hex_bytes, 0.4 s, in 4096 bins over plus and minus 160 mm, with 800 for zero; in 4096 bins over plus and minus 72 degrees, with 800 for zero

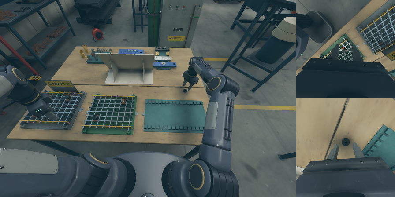R 304 668 614, 0 100 0, 50 0 -87, 47. L -434 465 255, 0 100 0, -68 0 73, 41. Base. Camera 723, 0 80 60, 100 0 0

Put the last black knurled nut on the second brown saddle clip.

7F68098E380280A800939805801801800800800A18800800800
